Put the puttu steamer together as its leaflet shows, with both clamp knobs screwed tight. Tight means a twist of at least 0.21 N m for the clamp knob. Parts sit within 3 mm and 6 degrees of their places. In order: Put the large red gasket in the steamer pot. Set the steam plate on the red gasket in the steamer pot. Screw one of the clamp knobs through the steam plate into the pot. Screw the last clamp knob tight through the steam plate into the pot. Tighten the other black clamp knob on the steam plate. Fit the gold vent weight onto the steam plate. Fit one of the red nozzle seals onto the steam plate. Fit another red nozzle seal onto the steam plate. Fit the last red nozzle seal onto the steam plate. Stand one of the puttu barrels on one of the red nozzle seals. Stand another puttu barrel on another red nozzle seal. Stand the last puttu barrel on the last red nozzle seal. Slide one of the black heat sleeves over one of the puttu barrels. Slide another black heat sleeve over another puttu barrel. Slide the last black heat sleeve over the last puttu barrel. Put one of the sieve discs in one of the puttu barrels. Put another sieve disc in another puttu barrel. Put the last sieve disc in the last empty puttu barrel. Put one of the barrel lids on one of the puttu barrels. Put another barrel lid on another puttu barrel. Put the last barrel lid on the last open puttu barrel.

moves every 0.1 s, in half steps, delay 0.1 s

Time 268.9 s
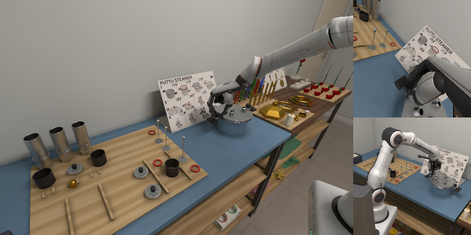C530 R555614451500600500417500556023t522545676i533590678m509589678r486557594l470556585e623503352

Rt500499500i500496500
Rt499500500i500501500m500499500
Rt500511497i499496499m500494498r499500498l500500499
Rt502525492i498490496m499488495r500500496l500500496
Rt504536486i497483494m499483492r500500496l501500496
Ri498484494r500500496l501501496
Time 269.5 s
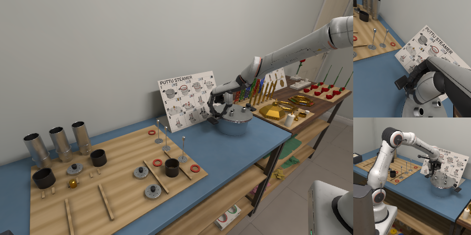C530 R555614451500600500417500556019t522548676i533587677m509588678r486557592l470556583e623503352

R502498500500514500500m499483493r500500496l501501496
R502498498500532498500r500500496
R502498498500538498500r500501496l500501497
R502498498500536500500r500501496l500501497
R502498498502534500500
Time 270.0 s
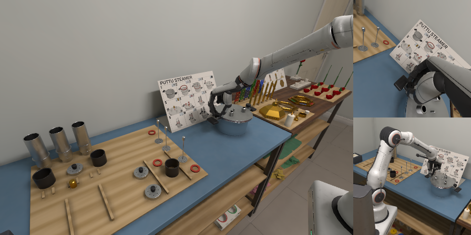C530 R555614451500600499429501570016t521549676i534586677m509588677r486557586l470557577e623501349

R502498498502530498500r499501496l500501497
R502498498500528498500
R502498498500526500500
R502498498500526500500r500502498l500501499
R502498498500528498500t504531488i497485495l500501499
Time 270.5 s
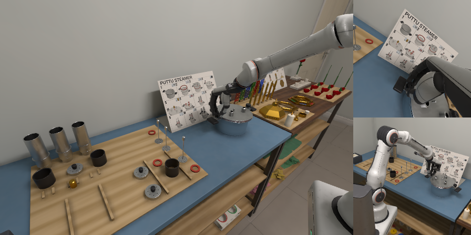C530 R555614451499600499452500588016t521550676i534586677m508588677r486558581l469559573e622500346

R502498498500532498500
R502498498500534498500t505532487r499502499
R504498498500540498500i496484494
R504498498500550498500
R502498500500554500500
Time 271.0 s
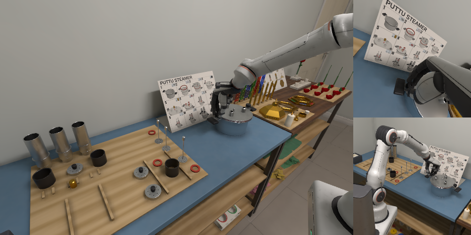C530 R555614450500600499481501598015t520550675i535586677m508588677r485561579l469560572e619500344

R502498500500550498500
R502498500500534498500
hold
hold
Rt507528490i497487496m500486494
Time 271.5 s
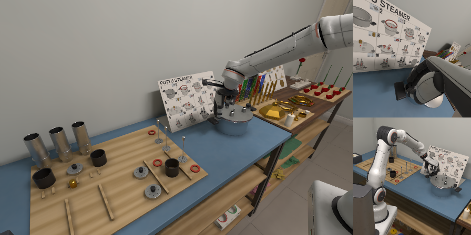C530 R555614450499600500517500599015t518550675i534585677m508588677r485561579l469560572e614502346

Rt503512497i499495499m500494498
Rt500499500i500501500m500501500
R504498498500500500500
Rt500499500i500502500m500502500
Rt500499500i500502500m500502500
Rt500496500i500504500m500504500r500500501l500500501
Rt502490500i499509500m500507500r500499502l500500504
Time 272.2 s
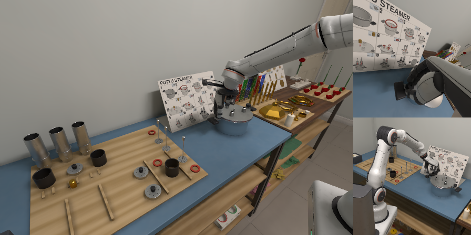C530 R555614450500600500517500599022t518547676i534588677m508591678r485561579l469560572e614502346

Ri499509500m501504500r500497509l501497507
Rt502495500i500504500r500498505l502495506
Rr501496506l501497506
Rr501498505l501498504
Rt501500501i500499501l500501504
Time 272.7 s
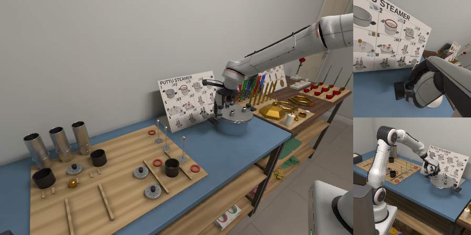C530 R555614450500600500517500599036t520538676i534596677m509595678r486557588l469555581e614502346

Rr500500503l501500503
Rr499501502
Rr499501502
Rr500501502
R502498500
R502500500r500500501
R502500500
